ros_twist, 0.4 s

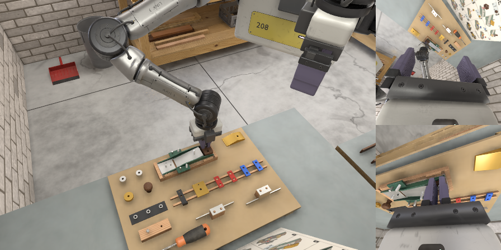R 309 -116 76, 1 0 -100, -75 66 -1, 8. L 390 110 533, 0 0 -100, 100 -2 0, 94. Base. Camera 807 115 808, -56 -33 -76, -52 86 0

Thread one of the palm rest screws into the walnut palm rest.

right_twist: {linear: {x: -0.005, y: 0.017, z: 0.000}, angular: {x: -0.01, y: 0.00, z: -2.23}}
right_gripper: {position: 0.006}
left_twist: {linear: {x: 0.000, y: 0.000, z: 0.000}, angular: {x: 0.00, y: 0.00, z: 0.00}}
left_gripper: {position: 0.094}
cmd_vel: {linear: {x: 0.000, y: 0.000}, angular: {z: 0.000}}
